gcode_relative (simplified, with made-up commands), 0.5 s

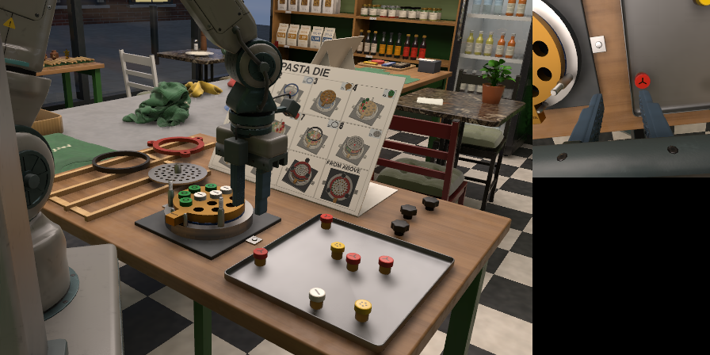R 191 -341 104, 1 0 -100, -83 -55 -1, 38. Base. Camera -528 -142 437, 89 -28 -36, -29 -96 3

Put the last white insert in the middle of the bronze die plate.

G91 G1 X-124.2 Y-44.3 Z-20.5 A0.2 B0.7 C21.6 S38.1
